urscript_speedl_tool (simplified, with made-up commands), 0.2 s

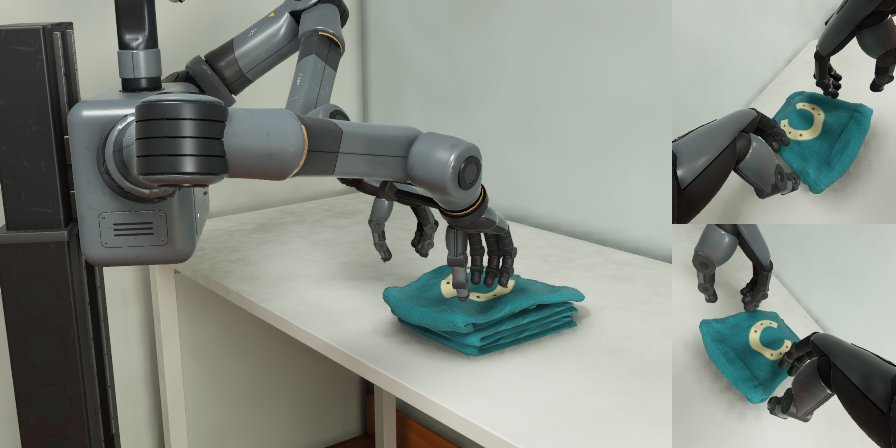R 179 397 1184, 3 100 4, 55 -5 83, 43, tips 17 18 124, 26 78 125, 6 77 124, -15 79 121. L 93 385 1323, 6 100 1, -96 6 -26, 42, tips 17 -19 123, 26 -76 125, 6 -78 125, -15 -79 121. Base. Camera 507, -1 25 97, 100 3 0

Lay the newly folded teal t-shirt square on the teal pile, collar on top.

right: speedl(in_tool([0.027, 0.010, 0.032, 0.00, 0.00, -0.02]), a=5)
right: rq_move(130)
right: set_thumb([0.000, -0.015, -0.002])
right: set_index([-0.001, 0.007, 0.000])
right: set_middle([0.000, 0.005, 0.000])
right: set_ring([0.000, 0.000, 0.000])
left: speedl(in_tool([0.040, 0.035, 0.059, 0.00, 0.00, -0.06]), a=5)
left: rq_move(130)
left: set_thumb([0.000, 0.000, 0.000])
left: set_index([0.000, 0.000, 0.000])
left: set_middle([0.000, 0.000, 0.000])
left: set_ring([0.000, 0.000, 0.000])
set_base([0.000, 0.000, 0.00])
